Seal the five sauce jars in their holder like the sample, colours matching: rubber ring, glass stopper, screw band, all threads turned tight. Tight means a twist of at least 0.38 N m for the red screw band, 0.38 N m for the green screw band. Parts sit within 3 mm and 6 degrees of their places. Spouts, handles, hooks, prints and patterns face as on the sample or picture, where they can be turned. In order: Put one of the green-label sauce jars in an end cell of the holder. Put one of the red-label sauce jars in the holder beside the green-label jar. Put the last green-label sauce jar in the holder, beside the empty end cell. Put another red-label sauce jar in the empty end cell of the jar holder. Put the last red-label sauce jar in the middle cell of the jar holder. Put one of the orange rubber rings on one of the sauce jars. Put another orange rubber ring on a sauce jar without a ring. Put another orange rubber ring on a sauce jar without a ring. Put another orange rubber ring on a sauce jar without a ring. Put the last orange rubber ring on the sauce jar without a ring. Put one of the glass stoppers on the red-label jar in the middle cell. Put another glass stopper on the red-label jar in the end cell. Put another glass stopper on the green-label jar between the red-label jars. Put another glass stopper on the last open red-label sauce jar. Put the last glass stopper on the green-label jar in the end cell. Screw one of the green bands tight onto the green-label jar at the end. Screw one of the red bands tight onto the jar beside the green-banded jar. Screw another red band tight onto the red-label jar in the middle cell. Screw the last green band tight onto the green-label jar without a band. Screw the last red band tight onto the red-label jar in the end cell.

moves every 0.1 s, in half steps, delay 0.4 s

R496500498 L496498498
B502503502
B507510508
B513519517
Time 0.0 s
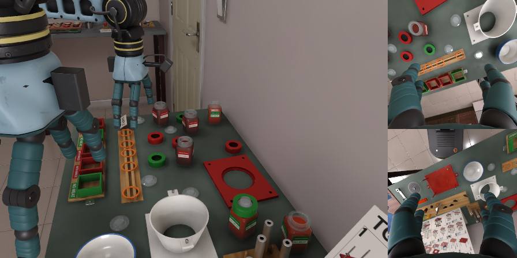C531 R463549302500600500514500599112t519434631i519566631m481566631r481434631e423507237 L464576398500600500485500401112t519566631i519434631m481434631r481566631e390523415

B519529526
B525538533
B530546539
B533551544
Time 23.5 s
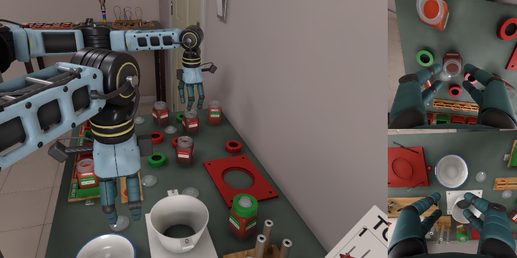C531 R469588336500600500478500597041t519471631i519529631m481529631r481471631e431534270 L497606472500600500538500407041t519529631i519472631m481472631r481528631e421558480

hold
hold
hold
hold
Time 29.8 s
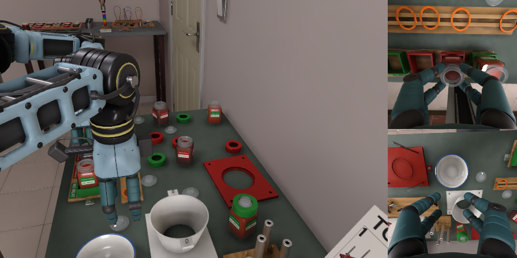C531 R469588336500600500477500597041t519471631i519529631m481529631r481471631e431534270 L425613413500600500525500403026t519521630i519478631m481479631r481521631e412565488

L566474602500408500500r500502500
L571484609500404500500
L572488612502404501500
L572492612503404499500
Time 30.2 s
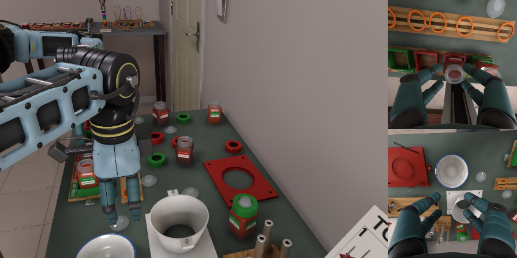C531 R469588336500600500477500597041t519471631i519529631m481529631r481471631e431534270 L429606419500600499543499409039t519528630i519473631m481473631r481528631e407561493

L572494612503404499500
L574494613503402499500
L573496610501404498500
L567500603500412500500
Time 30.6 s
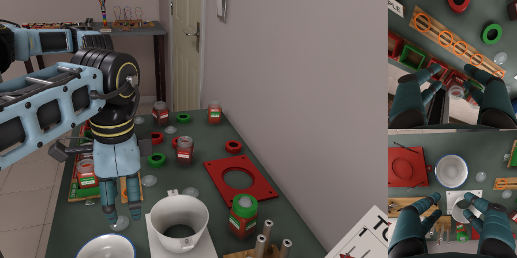C531 R469588336500600500477500597041t519471631i519529631m481529631r481471631e431534270 L440604435499600499581500442041t518528631i519471631m481472631r481529631e398559499

L558506589501424498500
L544512569503446499500
L531516546503468499500
L518514527
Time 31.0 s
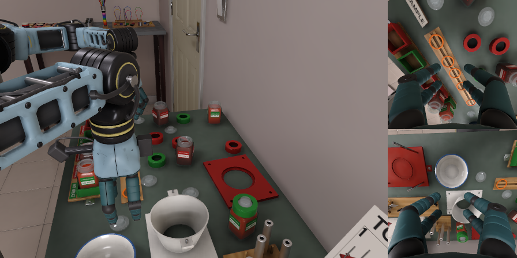C531 R469588336500600500477500597041t519471631i519529631m481529631r481471631e431534270 L452603452500600499599500489041t518528631i519471631m481472631r481529631e394558502

L507510513
hold
hold
hold
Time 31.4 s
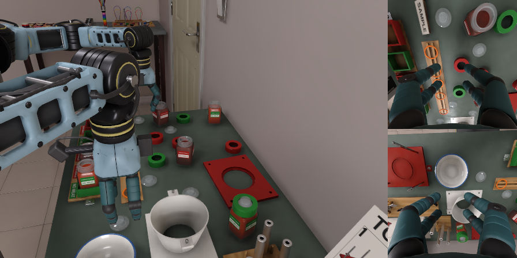C531 R469588336500600500477500597041t519471631i519529631m481529631r481471631e431534270 L459605463500600499598500518041t518528631i519471631m481472631r481529631e394558502

hold
B503501500
B513506500
B526511500
